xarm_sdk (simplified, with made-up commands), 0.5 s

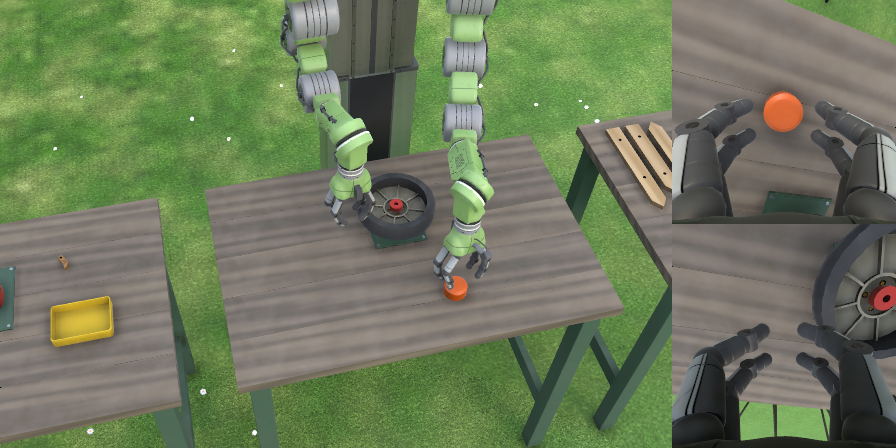R 430 -186 153, 1 0 -100, -17 99 0, 28, tips 18 -22 147, 18 22 147, -18 21 147, -18 -22 147. L 611 43 72, 18 -5 -98, 24 -97 9, 63, tips 18 39 146, 18 -39 146, -18 -40 146, -18 39 147. Base. Camera 1602 -488 1593, -62 14 -77, 23 97 0
right.set_servo_cartesian([430.4, -185.8, 153.1, -179.9, 0.5, -170.1])
right.set_gripper_position(187)
right.move_thumb(18.3, -22.0, 146.7)
right.move_index(18.4, 21.8, 146.8)
right.move_middle(-18.4, 21.2, 146.6)
right.move_ring(-18.4, -22.0, 147.0)
left.set_servo_cartesian([610.8, 43.3, 72.1, 174.8, -9.6, 14.8])
left.set_gripper_position(422)
left.move_thumb(17.9, 39.3, 146.4)
left.move_index(18.4, -39.3, 146.3)
left.move_middle(-18.4, -39.5, 146.1)
left.move_ring(-18.4, 39.4, 146.6)
base.move(0.0, 0.0, 0.0)

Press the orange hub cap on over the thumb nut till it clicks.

right.set_servo_cartesian([476.6, -292.6, 166.2, -175.5, 1.7, -151.3])
right.set_gripper_position(188)
right.move_thumb(18.2, -22.1, 146.7)
right.move_index(18.4, 22.3, 146.9)
right.move_middle(-18.4, 20.7, 146.7)
right.move_ring(-18.4, -22.9, 146.7)
left.set_servo_cartesian([611.1, 36.6, 68.2, 174.6, -8.9, 14.8])
left.set_gripper_position(425)
left.move_thumb(17.9, 39.4, 146.4)
left.move_index(18.4, -39.2, 146.4)
left.move_middle(-18.4, -39.9, 146.1)
left.move_ring(-18.4, 40.0, 146.5)
